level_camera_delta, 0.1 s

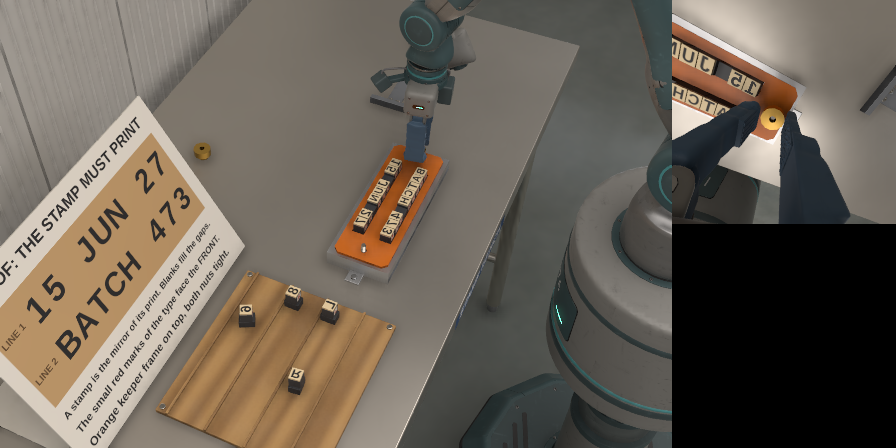R 142 1069 1116, -1 100 0, 24 0 97, 31. Base. Camera 1129, 0 76 66, 100 0 0

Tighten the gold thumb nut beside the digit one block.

R496498502500471500505 B500500500
